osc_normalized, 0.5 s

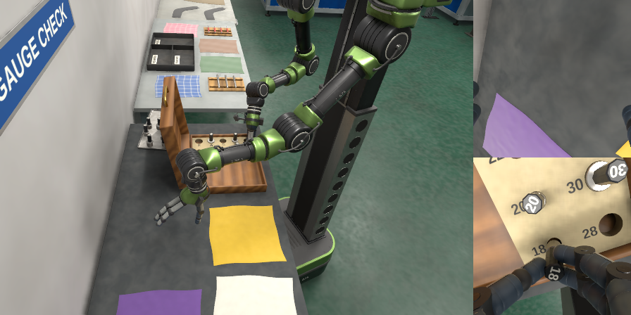R 279 -110 83, 0 0 -100, -57 -82 0, 6, tips 0 -13 144, 12 10 146, -12 11 146. L 727 221 135, 48 0 -88, -88 0 -48, 126, tips 0 75 145, 12 -74 147, -12 -74 147. Base. Camera 919 875 1015, -38 -65 -66, -89 45 7

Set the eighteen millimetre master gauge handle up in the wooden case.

[0.004, 0.006, 0.000, 0.000, 0.000, 0.000, 1.00, 0.000, 0.000, 0.000, 0.000, 0.000, 0.000, 0.000, 0.000, 0.000, 0.000, 0.000, 0.000, 0.000, 0.000, 0.000, -1.00, 0.000, 0.000, 0.000, 0.000, 0.000, 0.000, 0.000, 0.000, 0.000, 0.000, 0.000, 0.000]
